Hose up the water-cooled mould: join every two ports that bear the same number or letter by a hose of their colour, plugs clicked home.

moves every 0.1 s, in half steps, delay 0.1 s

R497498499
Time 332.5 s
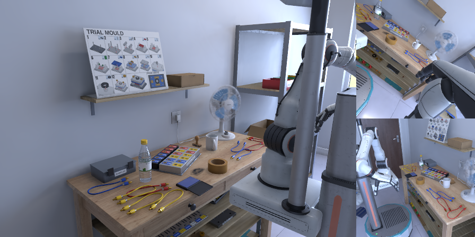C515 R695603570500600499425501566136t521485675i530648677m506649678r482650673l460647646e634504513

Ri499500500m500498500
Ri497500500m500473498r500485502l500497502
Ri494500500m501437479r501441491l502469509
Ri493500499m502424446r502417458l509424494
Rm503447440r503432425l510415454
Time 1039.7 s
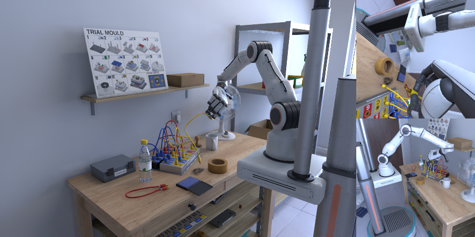C515 R543596623436573478531499405000t526550655i527579658m509564589r486562579l468560571e596503577

hold
hold
hold
hold
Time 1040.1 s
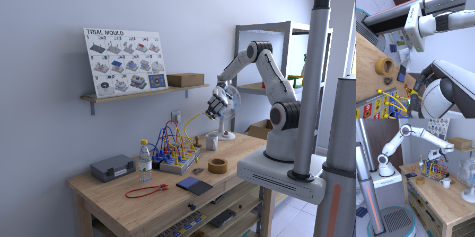C515 R543596623436573478531499405000t526550655i527579658m509564589r486562579l468560571e596503577

hold
hold
hold
hold
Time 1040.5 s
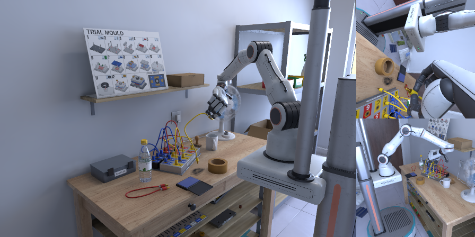C515 R543596623436573478531499405000t526550655i527579658m509564589r486562579l468560571e596503577

hold
hold
hold
hold
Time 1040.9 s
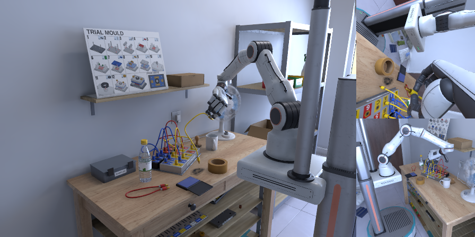C515 R543596623436573478531499405000t526550655i527579658m509564589r486562579l468560571e596503577

hold
hold
hold
hold
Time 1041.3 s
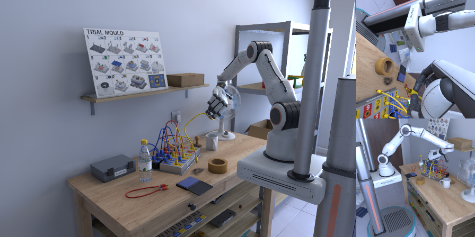C515 R543596623436573478531499405000t526550655i527579658m509564589r486562579l468560571e596503577

hold
hold
hold
hold
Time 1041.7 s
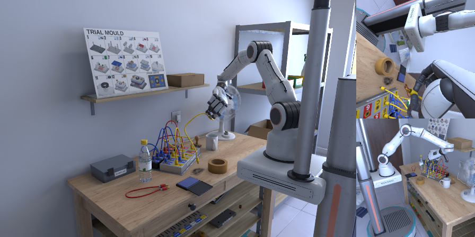C515 R543596623436573478531499405000t526550655i527579658m509564589r486562579l468560571e596503577

hold
hold
hold
hold
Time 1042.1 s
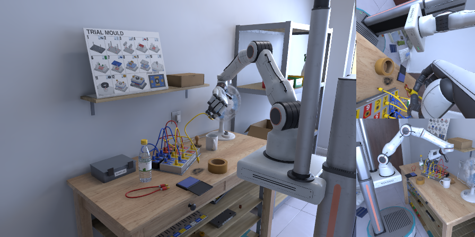C515 R543596623436573478531499405000t526550655i527579658m509564589r486562579l468560571e596503577

hold
hold
hold
Rt503515492i501486491l501500501
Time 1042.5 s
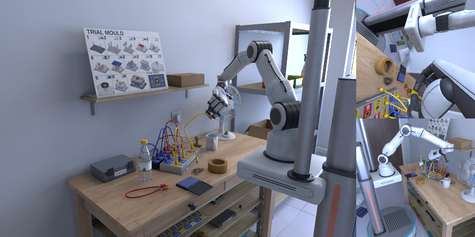C515 R543596623436573478531499405000t526550655i527579658m509564589r486562579l468560571e596503577

hold
hold
hold
Ri503487493r500499500
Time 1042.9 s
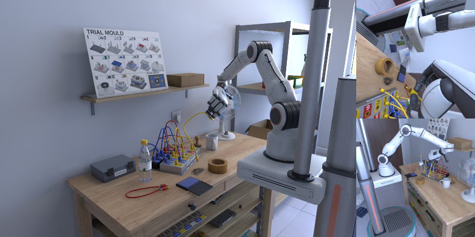C515 R543596623436573478531499405001t528550655i526579657m509564589r486562579l469560572e596503577

hold
hold
hold
hold
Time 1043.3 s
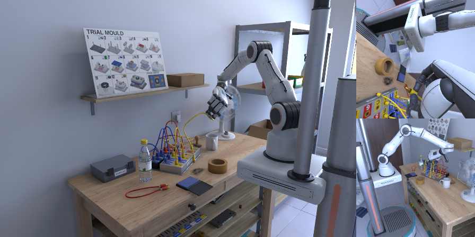C515 R543596623436573478531499405000t528550655i527579657m509564589r486561579l469560572e596503577

hold
hold
hold
hold
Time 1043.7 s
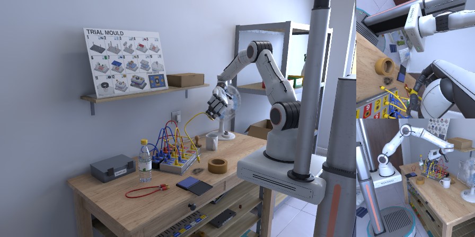C515 R543596623436573478531499405000t528550655i527579657m509564589r486561579l469560572e596503577

hold
hold
hold
hold
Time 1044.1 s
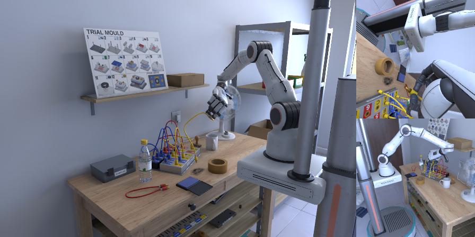C515 R543596623436573478531499405000t528550655i527579657m509564589r486561579l469560572e596503577

hold
hold
hold
hold
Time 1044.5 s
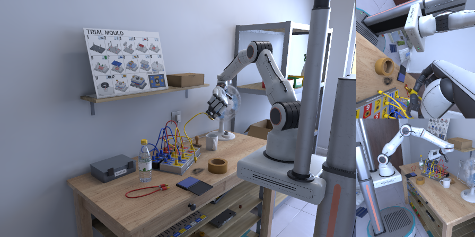C515 R543596623436573478531499405000t528550655i527579657m509564589r486561579l469560572e596503577

hold
hold
hold
hold
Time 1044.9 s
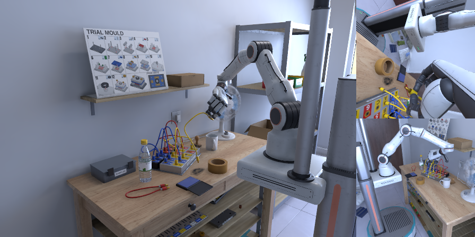C515 R543596623436573478531499405000t528550655i527579657m509564589r486561579l469560572e596503577

hold
hold
hold
hold
